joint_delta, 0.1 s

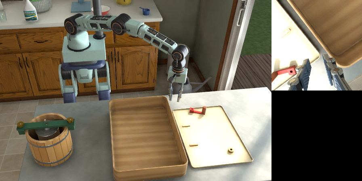R joints -47 70 8 37 -8 72 75, 482 526 129, 0 0 -100, -39 -92 0, 31. Torso joints 439. Base. Camera 1633 144 1092, -79 11 -61, 14 99 0

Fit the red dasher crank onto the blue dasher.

R500501500498500501500500 B500519500
